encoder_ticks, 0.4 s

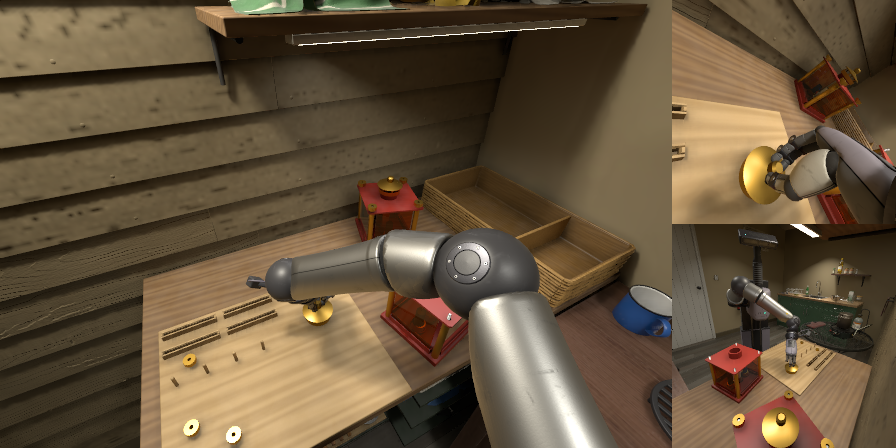R joints 114 2 49 85 -98 -66 115, 556 28 51, 0 0 -100, 86 -51 0, 10, tips 13 27 104, 20 50 105, 5 50 105, -8 34 53. Torso joints 738. Base. Camera 138 -3 594, 79 -2 -61, -2 -100 0
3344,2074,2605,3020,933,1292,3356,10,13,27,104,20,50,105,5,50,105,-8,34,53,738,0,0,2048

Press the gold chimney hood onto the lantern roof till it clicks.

3413,2138,2629,3073,961,1270,3304,0,14,43,99,18,43,102,5,41,101,-8,34,50,738,0,0,2048
